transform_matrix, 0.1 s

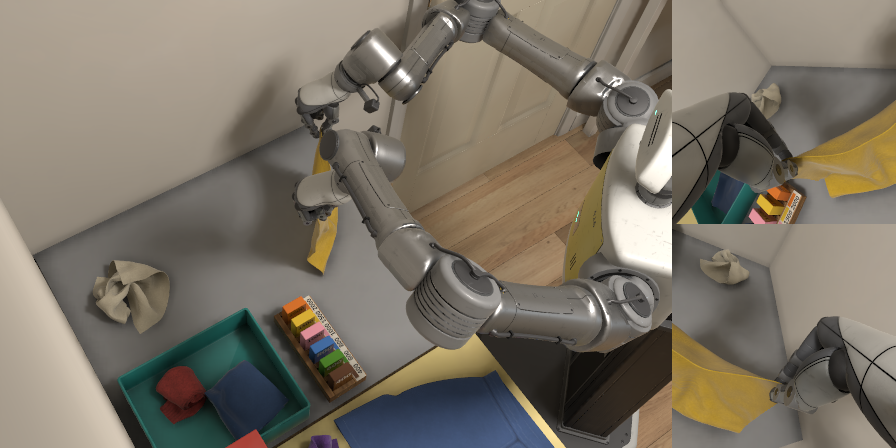R 682 -63 222, -8 -2 -100, 96 26 -8, 0, tips 17 42 135, 18 56 136, 7 48 68, -11 46 60. L 628 131 222, -8 -2 -100, -96 -27 8, 0, tips 17 -43 134, 18 -59 135, 7 -49 68, -11 -47 60. Base. Camera 452 919 1504, 9 -52 -85, -96 -26 6
right matrix: -0.260 0.963 -0.075 0.682 0.966 0.259 -0.021 -0.063 -0.001 -0.078 -0.997 0.222; gripper: 0.000; thumb: 0.017 0.042 0.135; index: 0.018 0.056 0.136; middle: 0.007 0.048 0.068; ring: -0.011 0.046 0.060
left matrix: 0.267 -0.961 -0.076 0.628 -0.964 -0.266 -0.018 0.131 -0.003 0.078 -0.997 0.222; gripper: 0.000; thumb: 0.017 -0.043 0.134; index: 0.018 -0.059 0.135; middle: 0.007 -0.049 0.068; ring: -0.011 -0.047 0.060
base: 0.000 0.000 0.000

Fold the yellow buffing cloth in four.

right matrix: -0.260 0.961 -0.094 0.697 0.966 0.258 -0.029 -0.058 -0.004 -0.098 -0.995 0.206; thumb: 0.019 0.063 0.127; index: 0.021 0.037 0.128
left matrix: 0.266 -0.959 -0.095 0.643 -0.964 -0.265 -0.026 0.136 0.000 0.098 -0.995 0.205; thumb: 0.019 -0.059 0.128; index: 0.020 -0.046 0.129; middle: 0.007 -0.048 0.068
